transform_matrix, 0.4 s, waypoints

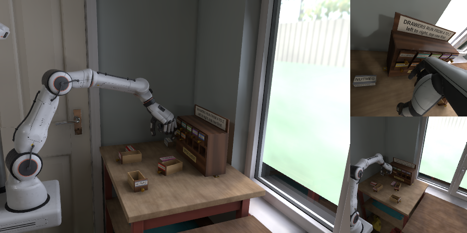R 726 155 118, 4 21 -98, 79 -61 -10, 57, tips 21 13 176, 22 120 178, 9 62 106, -14 57 94, -31 55 85. Base. Camera 192 -1229 600, 39 89 -25, 92 -39 3
matrix: 0.617 0.786 0.038 0.726 0.764 -0.610 0.208 0.155 0.187 -0.100 -0.977 0.118; gripper: 0.057; thumb: 0.021 0.013 0.176; index: 0.022 0.120 0.178; middle: 0.009 0.062 0.106; ring: -0.014 0.057 0.094; little: -0.031 0.055 0.085
base: 0.000 0.000 0.000

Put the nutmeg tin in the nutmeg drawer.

matrix: 0.258 0.964 -0.072 0.706 0.965 -0.253 0.072 0.184 0.051 -0.088 -0.995 0.116; index: 0.022 0.121 0.178; middle: 0.008 0.062 0.105; little: -0.030 0.055 0.084
